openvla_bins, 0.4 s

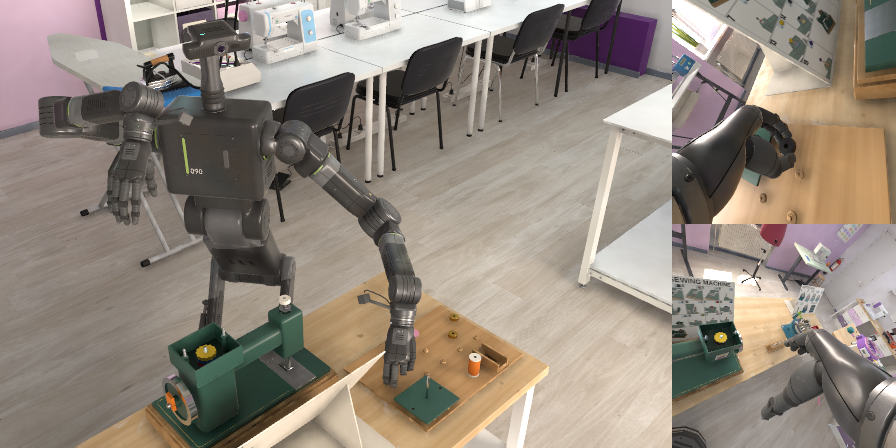R -414 -40 1494, 1 85 53, -17 52 -84, 96, tips 15 -12 123, 21 106 124, 4 106 125, -13 107 122, -28 104 102. L 141 383 1754, 1 85 53, 17 -52 84, 22, tips 15 -29 124, 24 -67 125, 6 -67 125, -10 -41 57, -21 -41 52. Base. Camera 1280, -1 -85 -52

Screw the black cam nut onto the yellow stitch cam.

128 128 128 128 128 128 255 128 128 128 128 128 128 128 128 128 128 128 128 128 128 128 105 79 100 131 115 129 19 128 128 128 128 128 128 128 128 128 127 127 127 128 128 128 128 128 128
